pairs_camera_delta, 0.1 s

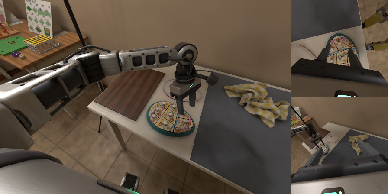R 471 1 120, -25 -37 90, 96 -21 18, 110. L 165 42 449, 22 84 50, -81 44 -38, 56. Base. Head 17 49. Camera 476, 0 -65 -76

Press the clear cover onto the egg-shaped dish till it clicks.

R: position x=+0 y=+0 z=+0 | L: position x=+7 y=-23 z=+19 rotation rx=-3.5 ry=-3.0 rz=-8.1 | base forward=+0 left=+0 turn_left=+0.0 | head pan=-0.1 tilt=+0.0
